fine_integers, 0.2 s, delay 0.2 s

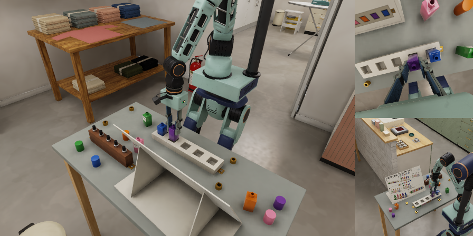R 400 32 90, 0 0 -100, 1 -100 0, 32. Base. Camera 994 540 701, -63 -52 -58, -65 76 2
40014,3155,8953,-31377,-172,-29,3183,0,0,0

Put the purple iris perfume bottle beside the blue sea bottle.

40213,3256,8075,-31373,-167,-34,2204,1,0,0
